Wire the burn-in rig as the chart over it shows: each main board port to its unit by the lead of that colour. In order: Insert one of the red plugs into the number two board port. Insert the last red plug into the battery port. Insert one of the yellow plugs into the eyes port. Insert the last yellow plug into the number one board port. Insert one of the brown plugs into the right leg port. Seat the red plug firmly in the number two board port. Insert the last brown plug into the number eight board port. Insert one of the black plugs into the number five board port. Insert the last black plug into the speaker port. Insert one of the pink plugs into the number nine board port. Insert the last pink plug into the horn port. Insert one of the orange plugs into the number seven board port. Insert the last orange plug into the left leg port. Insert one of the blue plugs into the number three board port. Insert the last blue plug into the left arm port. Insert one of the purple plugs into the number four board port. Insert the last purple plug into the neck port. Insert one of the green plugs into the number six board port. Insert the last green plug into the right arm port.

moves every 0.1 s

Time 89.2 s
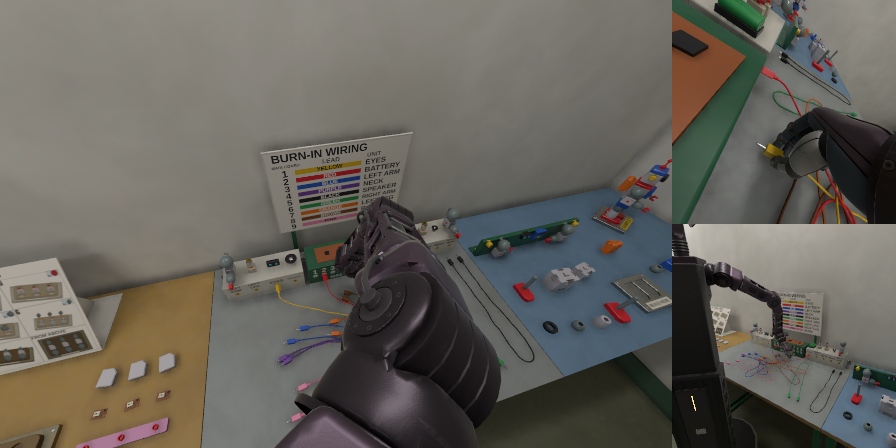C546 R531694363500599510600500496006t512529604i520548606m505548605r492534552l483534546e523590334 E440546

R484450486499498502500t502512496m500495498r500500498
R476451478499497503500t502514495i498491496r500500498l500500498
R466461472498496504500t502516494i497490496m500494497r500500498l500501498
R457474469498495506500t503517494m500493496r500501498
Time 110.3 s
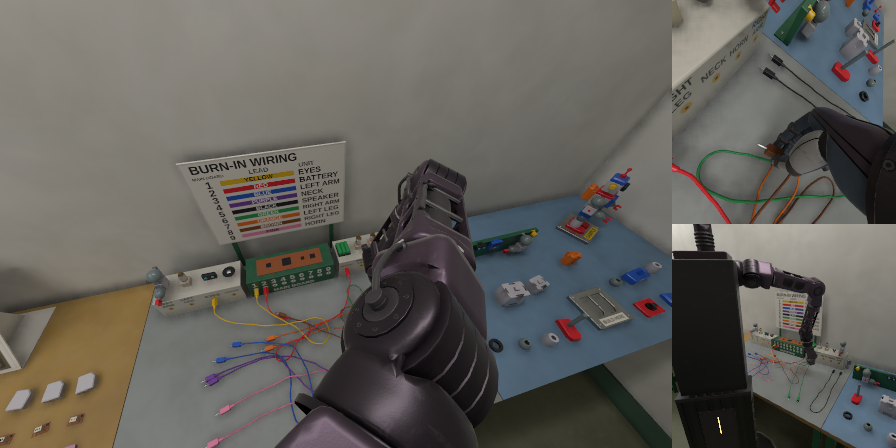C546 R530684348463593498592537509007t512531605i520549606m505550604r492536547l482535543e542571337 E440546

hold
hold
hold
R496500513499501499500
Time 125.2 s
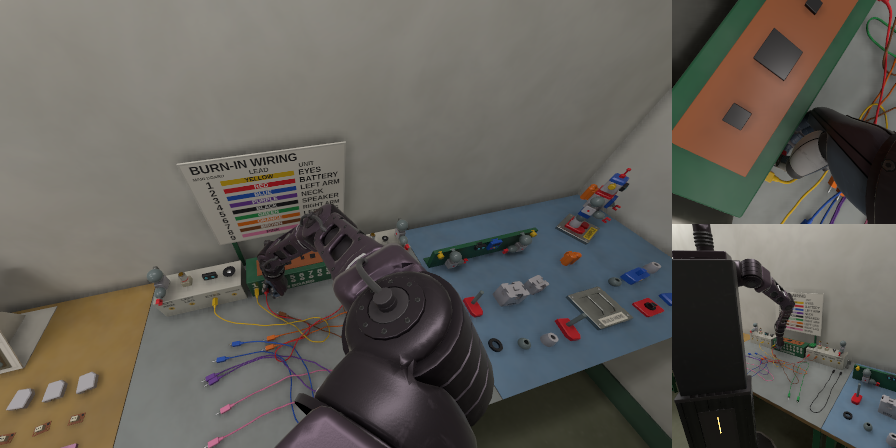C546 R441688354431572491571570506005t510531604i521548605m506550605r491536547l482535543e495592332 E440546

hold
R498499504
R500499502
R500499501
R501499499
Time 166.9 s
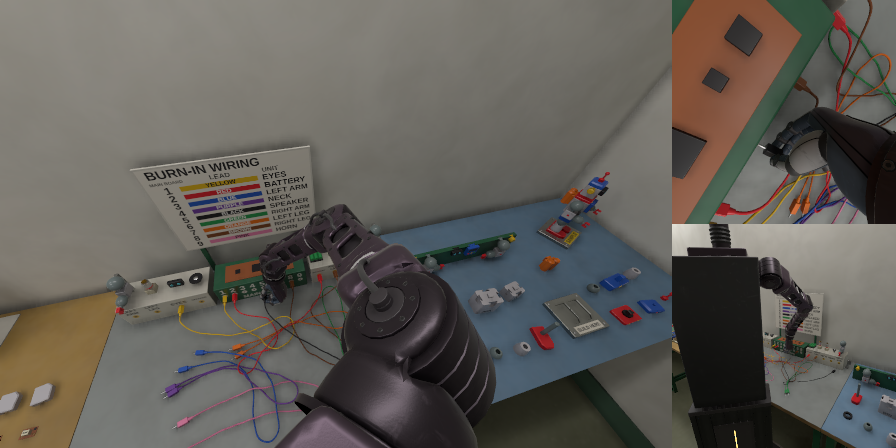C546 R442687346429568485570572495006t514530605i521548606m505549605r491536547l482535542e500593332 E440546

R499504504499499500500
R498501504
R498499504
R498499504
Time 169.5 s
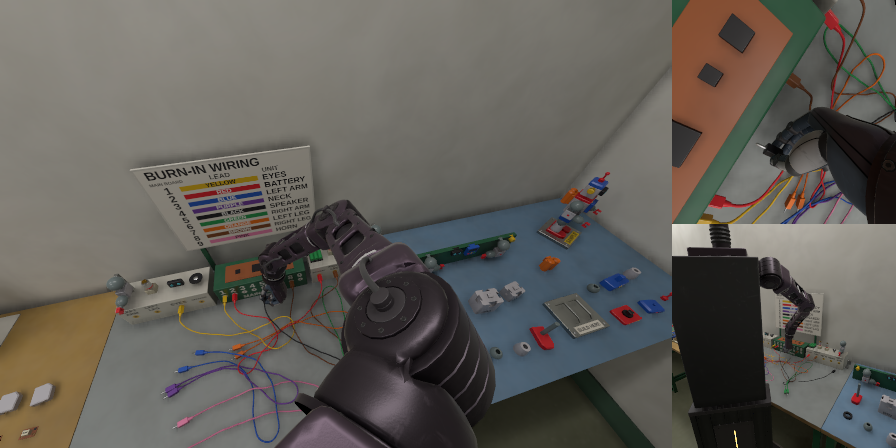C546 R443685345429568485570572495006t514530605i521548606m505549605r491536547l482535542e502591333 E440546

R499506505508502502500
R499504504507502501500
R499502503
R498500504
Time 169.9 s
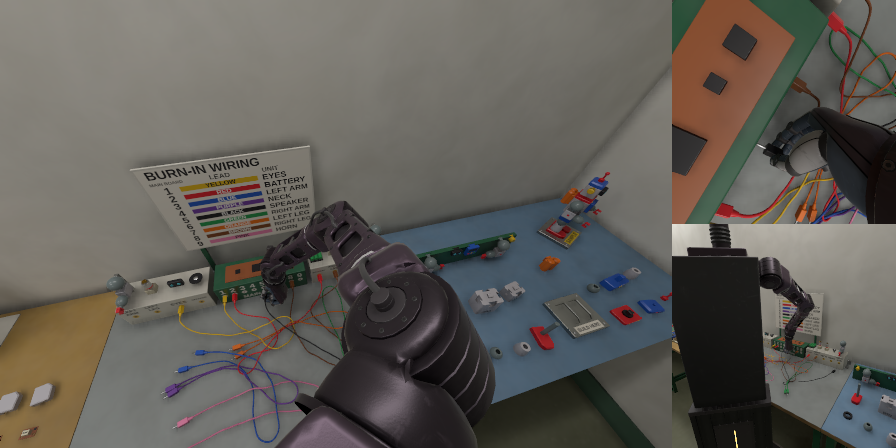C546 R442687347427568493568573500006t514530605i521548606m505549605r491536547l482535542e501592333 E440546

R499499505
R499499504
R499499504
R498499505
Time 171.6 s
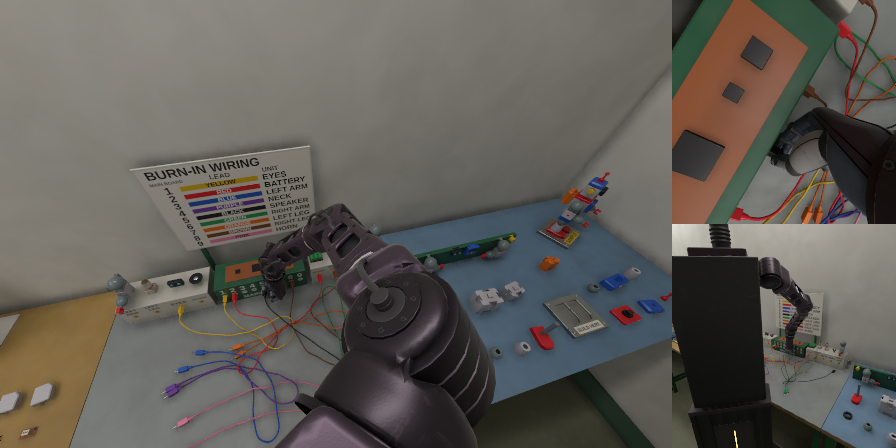C546 R441687350428569493569573500005t513531604i520548606m506549605r491536548l481535543e499593332 E440546

R496498507
R494498508
R493498509501501501500
R494496510
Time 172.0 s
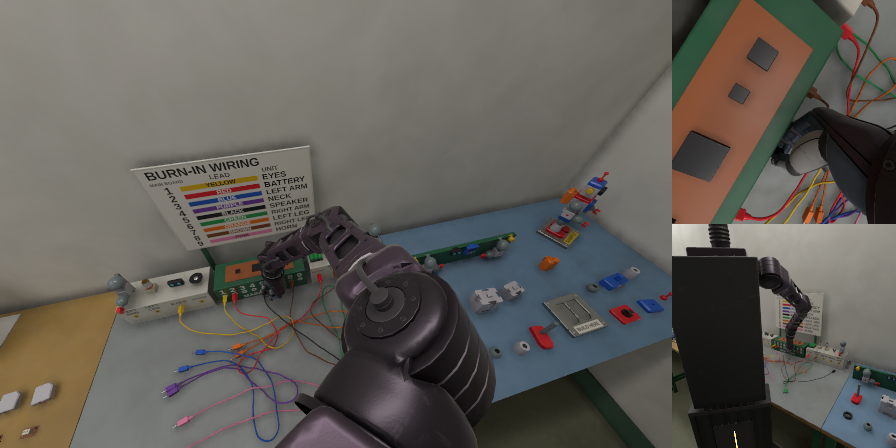C546 R440687352428569492569572500005t513532604i520549606m506550605r492536547l481535542e498594332 E440546

R495495509
R497495507
R499496508
R498498508t508535478i495473485m498483491
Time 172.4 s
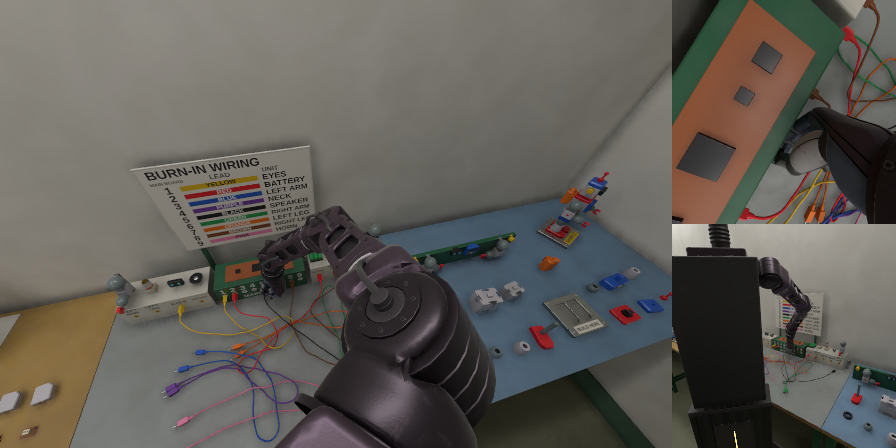C546 R440687352428569492569572499005t513533604i520550606m506550605r492536547l481535542e498594332 E440546

R498499508t506537475i496477488m498482489
hold
hold
hold
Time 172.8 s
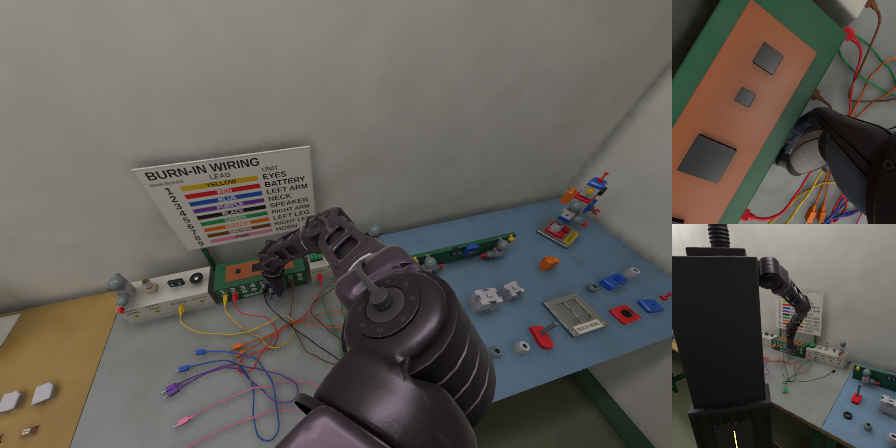C546 R440687353428569493569573499005t511533604i519550606m505551605r492536547l481535542e498594332 E440546

hold
R500499504
R502500501
R502500498
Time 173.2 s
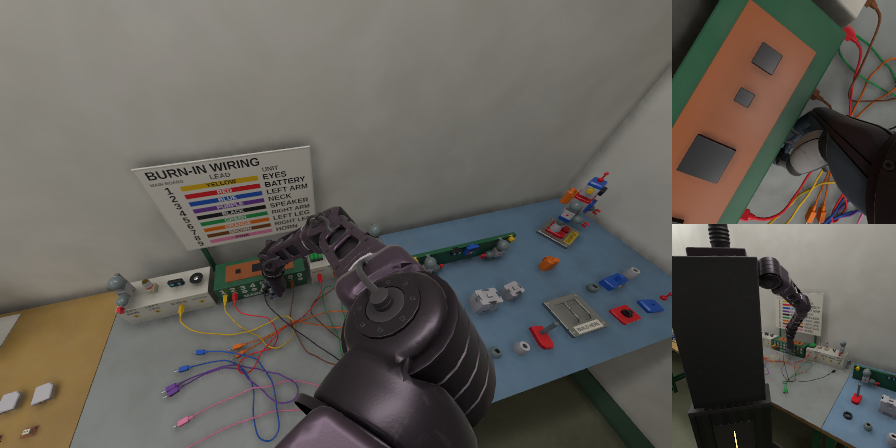C546 R440687353427568493569573499005t511533604i519550606m505551605r492536547l481535542e498594332 E440546

R503500497
R503499497
R502499497
hold
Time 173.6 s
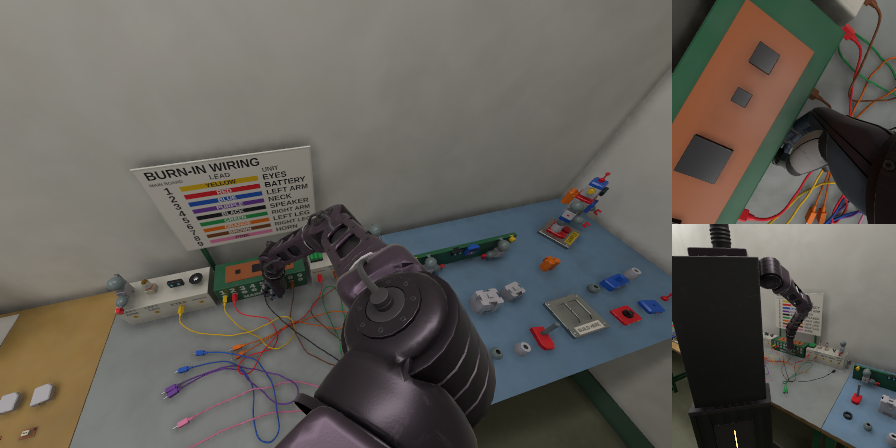C546 R441687351427568494568573500005t512533604i520549606m506551605r492536547l481535542e500593332 E440546

hold
Rt503521491i498488496m499490496
Rt499500500i500499500m500499500
Rt500498500i500502500m500502500
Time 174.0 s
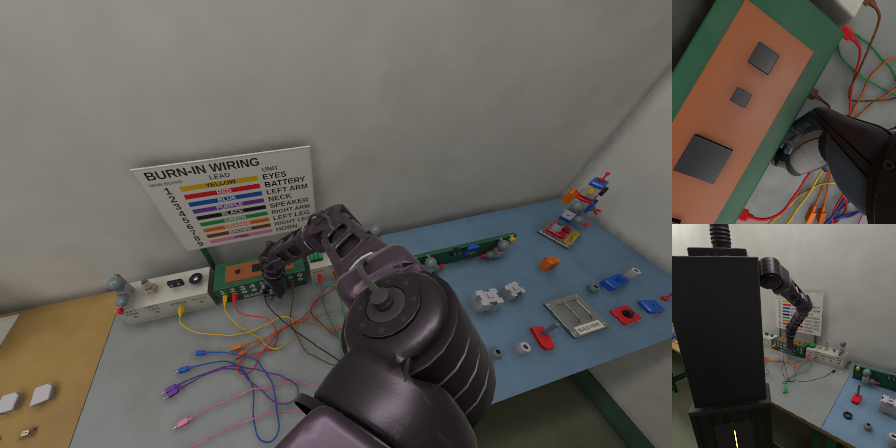C546 R441687351427568494568573500008t512531605i520551606m505551605r492536547l481535542e499593332 E440546

Rt500497500i499504500m500504500
Rt500491499i500508499m500510500r500500501l500500501
Rt500490499i500506499m500507500r500497503l501499504
Rt501493500m500501500r500498505l501499503
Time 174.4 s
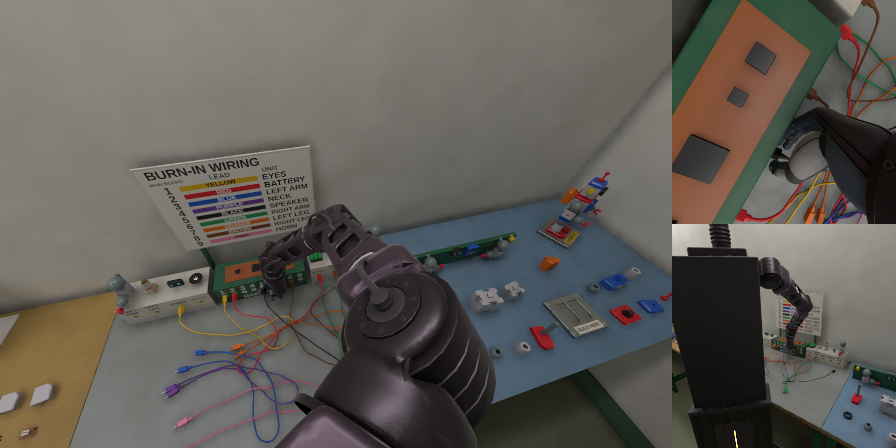C546 R441687351427568494568573500022t512523604i520557605m505559605r492535548l481534544e499593332 E440546

Rt501498500m500498500r500499503l501499505
R502498498i500499500r500500502
R504496496i500499500r500501503l500499503
R510490490
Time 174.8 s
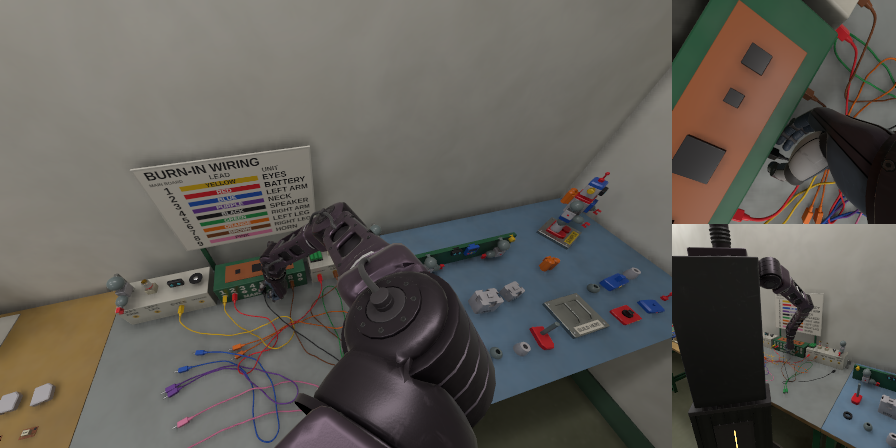C546 R442686350427568494568573500023t513521604i520557605m505557605r492534553l482533549e500592333 E440546

R518481480r500500503l500500501e522476516
R523474471
R523472463
R518474461
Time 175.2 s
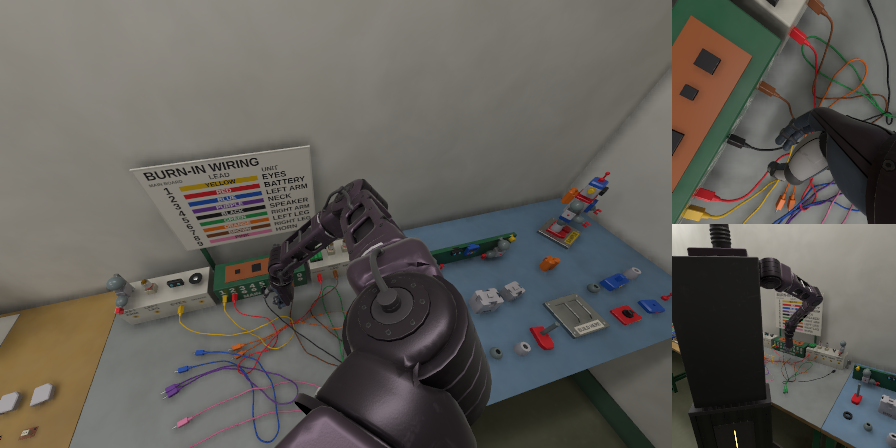C546 R450677339427568494568573500023t513521604i520557605m505557605r492534555l482533550e510583338 E440546

R513478464
R508485474
R503492487
R501498496
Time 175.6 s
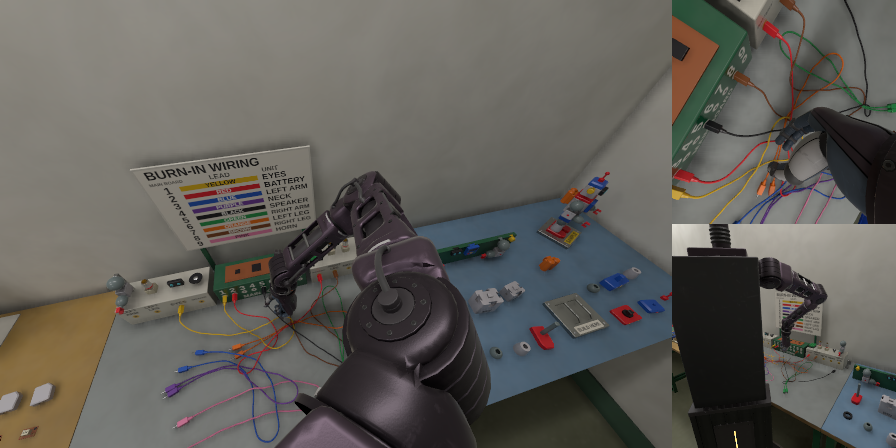C546 R453672331427568494568573500023t513521604i520557605m505557605r492534555l482533550e515579340 E440546

hold
hold
R514500504501499495500
R529499510502498490500
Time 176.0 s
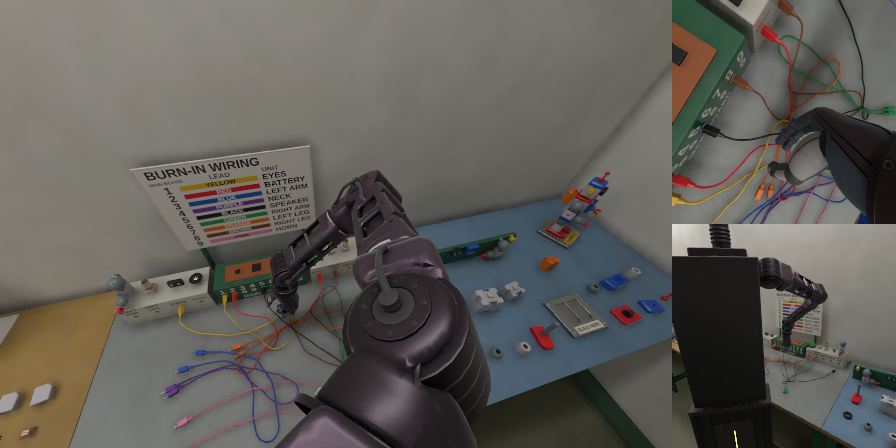C546 R456672332430571494571570501023t513521604i520557605m505557605r492534555l482533550e516579340 E440546

R545498516503497486500
R552498519503496483500
R557499520504496482500
R557499520505495481500
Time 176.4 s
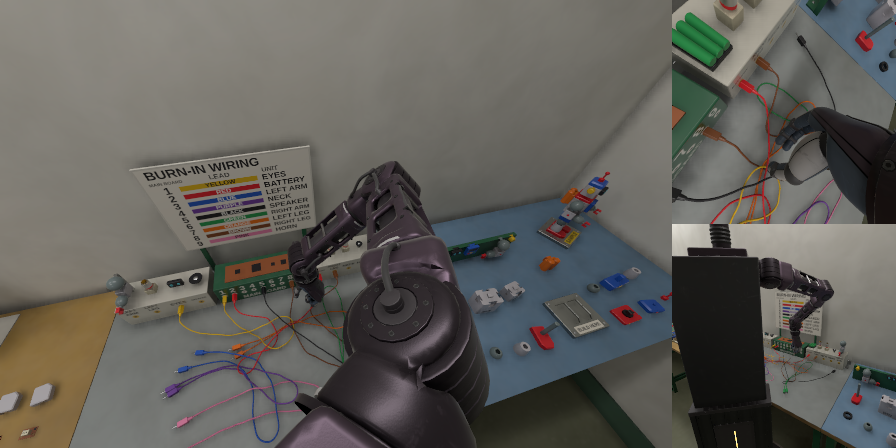C546 R477672340447585494584553508023t513521604i520557605m505557605r492534555l482533550e524574340 E440546

R558499519506495481500
R558499519506495481500
R559499518507495482500
R558500517507495482500
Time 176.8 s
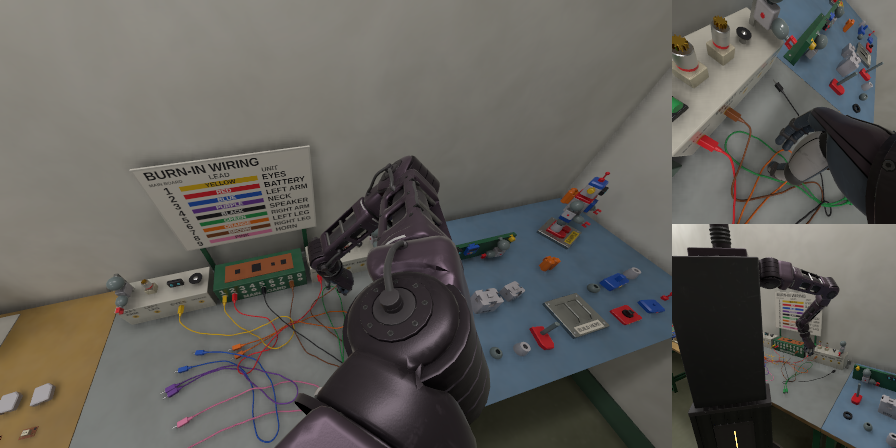C546 R501672347470595498594530517023t513521604i520557605m505557605r492534555l482533550e531571340 E440546

R558501518508495483500e512495498
R557503520507495484500e509497498
R555507522507495486500
R553511523506496488500
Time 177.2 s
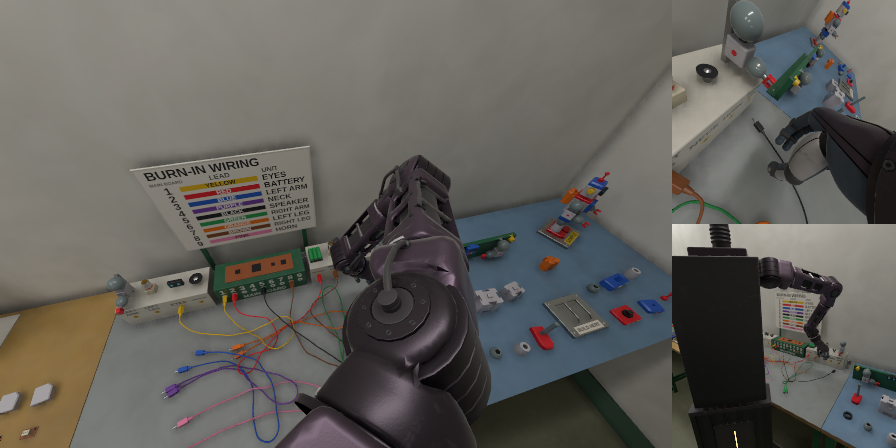C546 R524675356490599506596508526023t513521604i520557605m505557605r492534555l482533550e535571339 E440546

R542517521505497491500
R530521516504498494500
R514515508502499497500
R504506502
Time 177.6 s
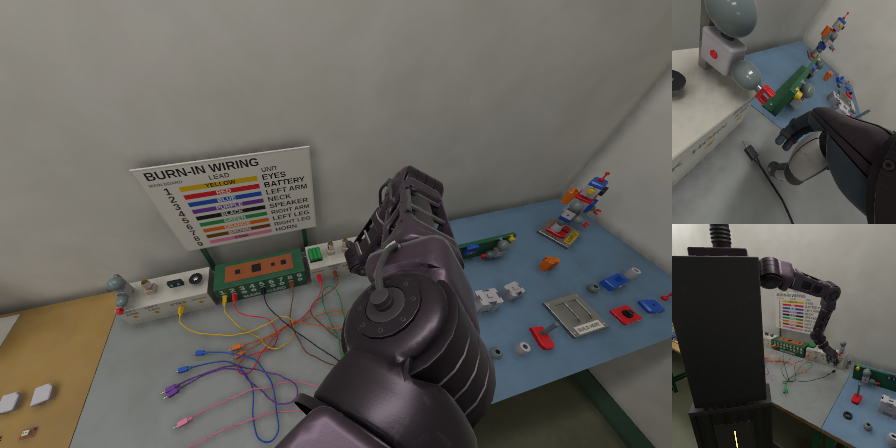C546 R534681361497599509596501528023t513521604i520557605m505557605r492534555l482533550e534575338 E440546

hold
hold
hold
R500503502500505501500t500499500i500502500m500502500
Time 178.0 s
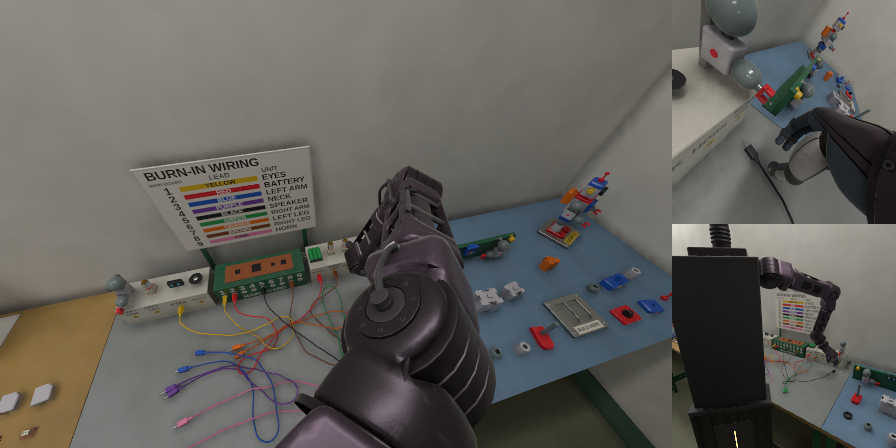C546 R534681361497599509596501528023t513521604i520557605m505557605r492534555l482533550e533576338 E440546

R501506504500511503500
R501513507500516505500
R501518509499518506500
R501526509499517505500
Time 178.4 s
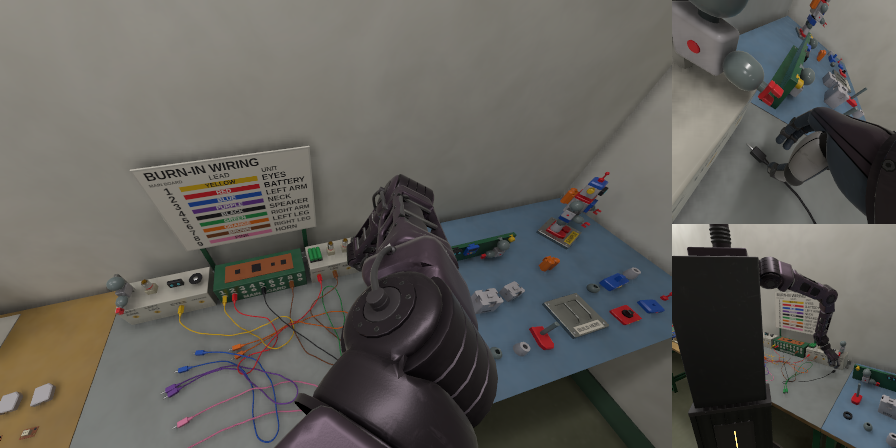C546 R535687364492599510600507507026t513520604i520559605m505559605r492534555l482533550e531579338 E440546

R501531508500514504500
R500527504501509503500
R500517501
R500507499
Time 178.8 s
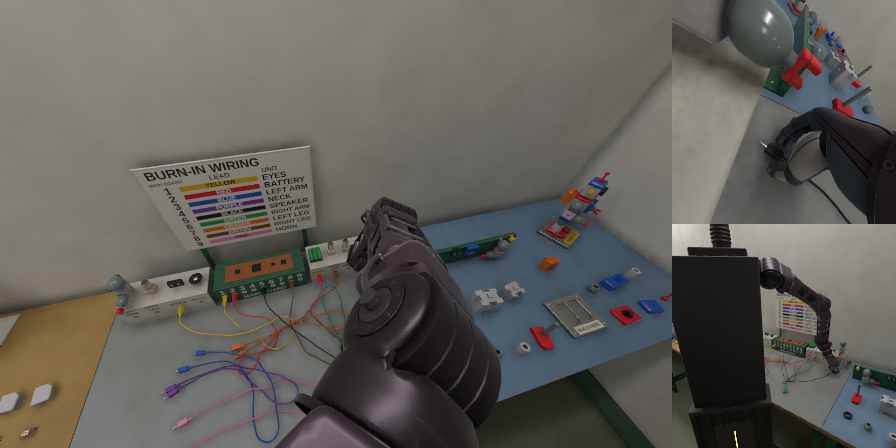C546 R536697366490599511599510496026t513520604i520559605m505558605r492534555l482533550e525590334 E440546

hold
R499500499500500500500t500500501
Rm500501501
hold
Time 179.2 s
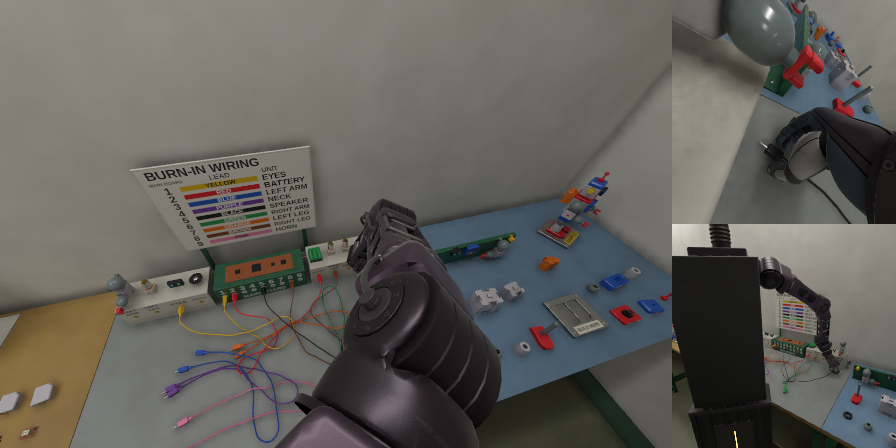C546 R536697366490599511599510496026t512520605i520559605m505558604r492534555l482533550e525591334 E440546

Rt500506500i500495500m500497501
hold
Rt500506500i500495500m500496501
Rt500505500i500495500m500496501
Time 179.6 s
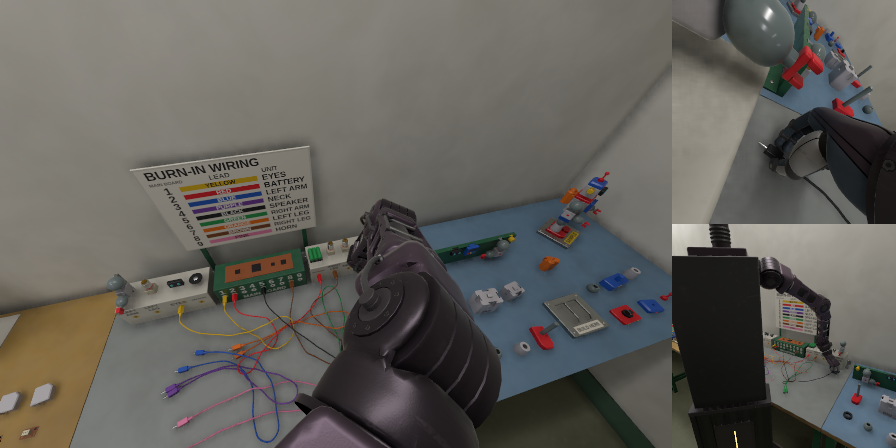C546 R536697367490599511599510496015t513526605i520553605m505554605r492534555l482533550e525591334 E440546

Rt500505500i500495500m500496500
Rt500505500i500495500m500495500
Rt500501500i500499500m500495500
Rt500505498i500498499m500499500
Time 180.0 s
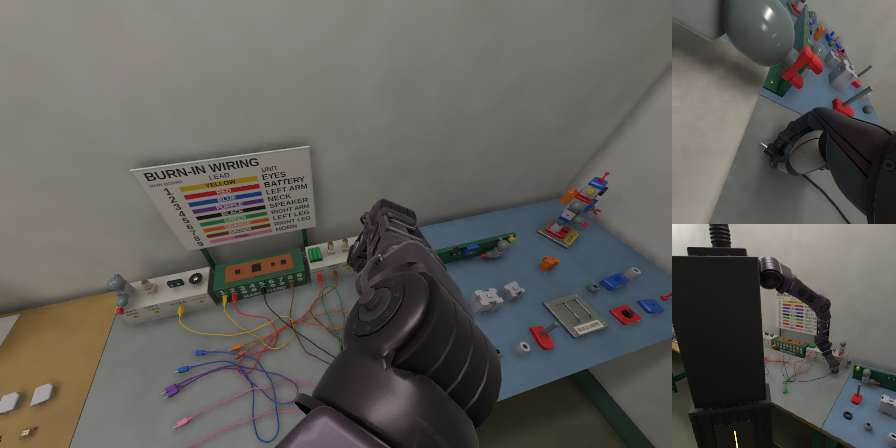C546 R536697367490599511599510496010t512528605i520550606m506550605r492534555l482533550e525591334 E440546

Rt501512496i499495498m499498499r500500499l501500499
Rt502519493i498492497m499495497r500500497l501500498
R499498498t502519493i498491497m499493497
R499494498i498490497r500500498l501500498
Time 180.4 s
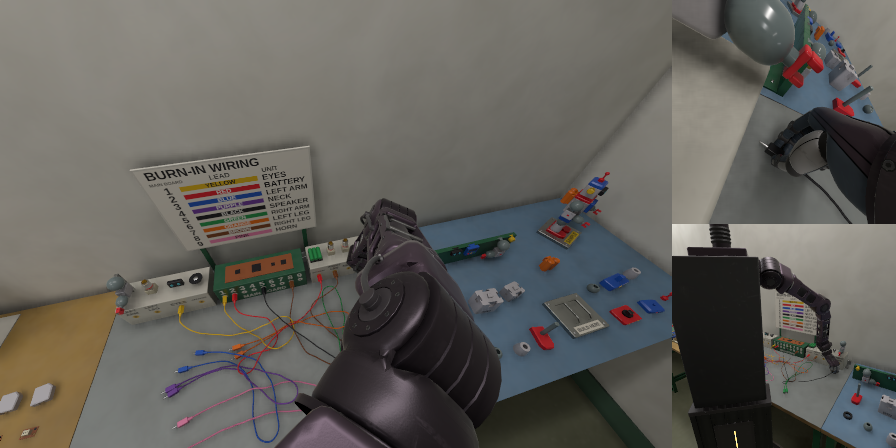C546 R536696366490599511599510496007t512531604i520550605m505551605r492534553l482533548e525591334 E440546

R500483496r500500498l500500498
R502468492t502517493m500492496r500500498
R504458484i499490496r500500498l500500498
R506455477
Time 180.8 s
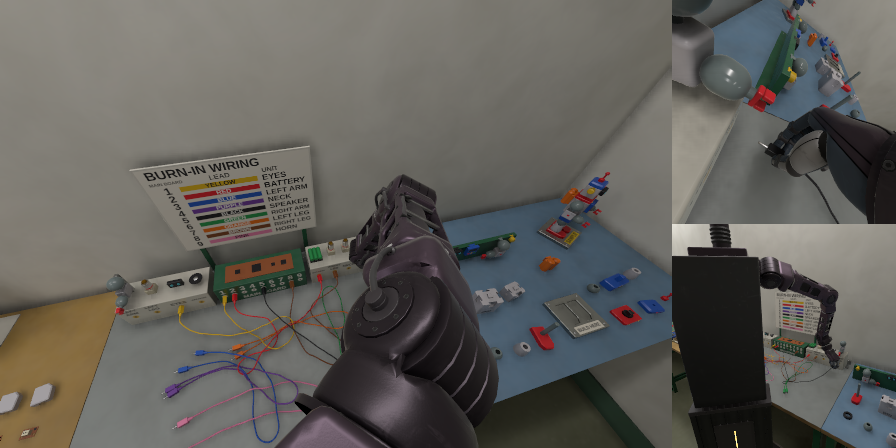C546 R536686363490599511599510496007t512531604i520550606m505551605r492534551l482533546e532579337 E440546

R506459474r500500498l500501498
R506465475
R504477481
R502489489t504516494r500501499l500501499
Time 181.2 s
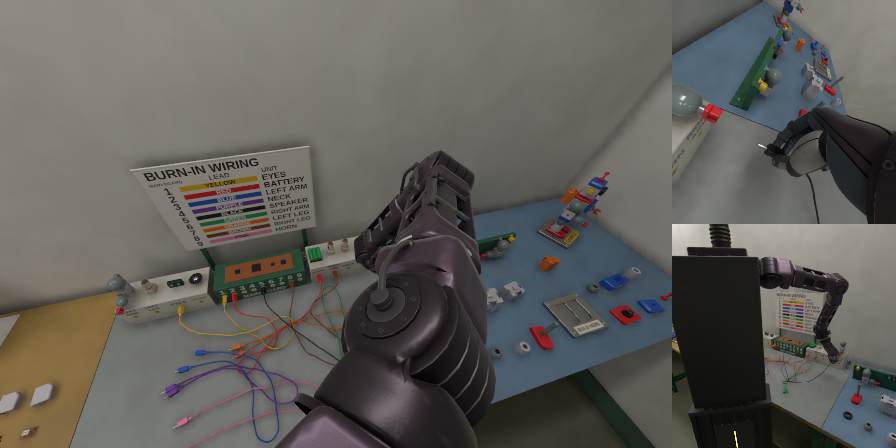C546 R538673354490599512599510496006t511531604i521549605m505550605r492534549l482534544e543567337 E440546

R500497496
Rt503511497i498493498m500495498r500501499l500501499
Rt502511496
Rr499501499 B501501500
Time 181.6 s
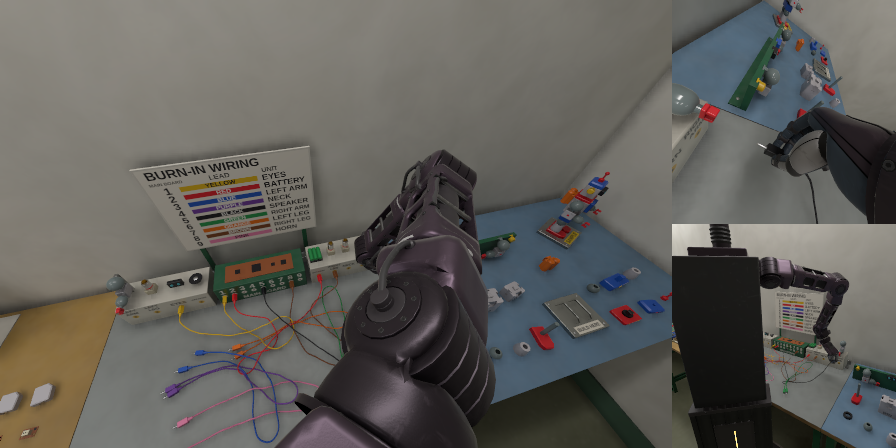C546 R539672354490599511599510496007t512531604i520550606m505550605r492535548l482535543e544567336 E440546

B505505500
B514514500
B525525500
B534534500
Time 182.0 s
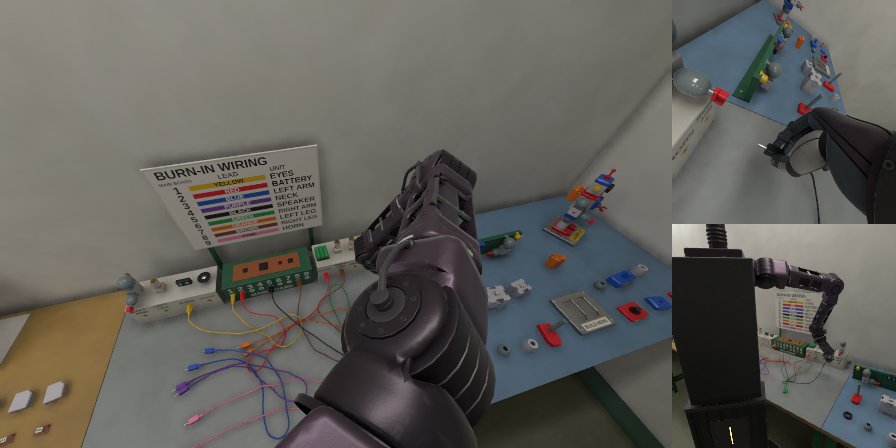C546 R537672353490599511599511496007t512531604i520550606m505550605r491535547l482535543e544567337 E440546

B540540500
B543543500
B544544501
B542541501
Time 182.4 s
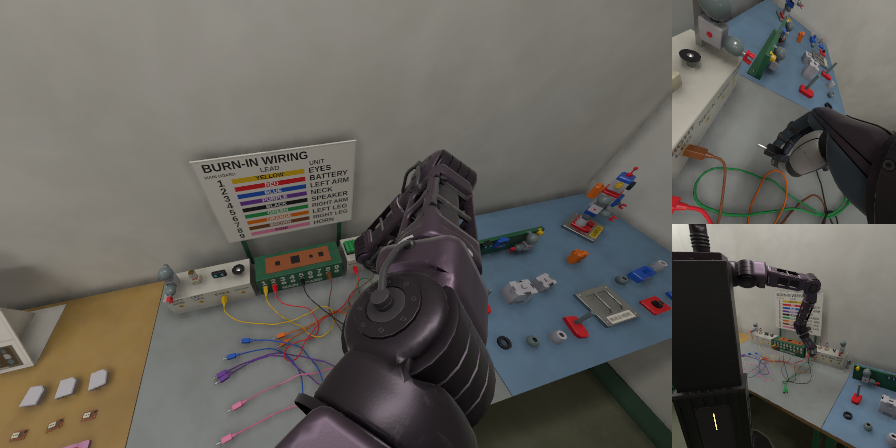C546 R539672354490599511599510496007t512531604i520550606m505550605r491535547l482535543e544567337 E440546

B536535500
B528527500
B518518500
B508508500
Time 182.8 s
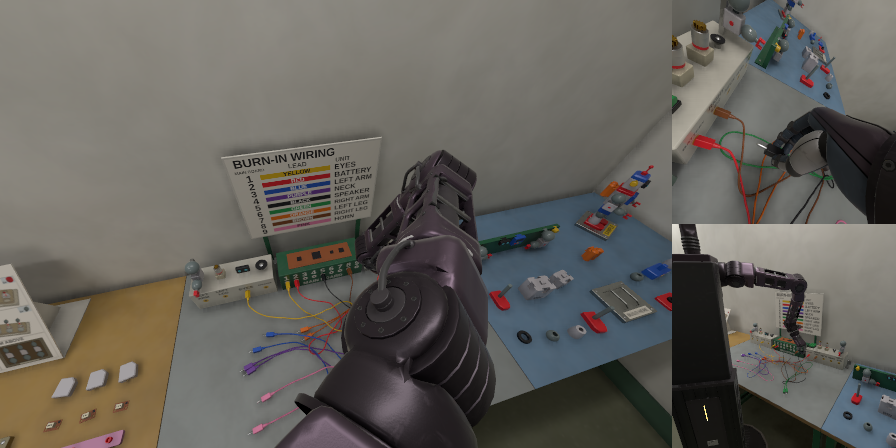C546 R540672354491599511599510496007t512531604i520550606m505550605r491535547l482535543e546567337 E440546

hold
hold
hold
hold
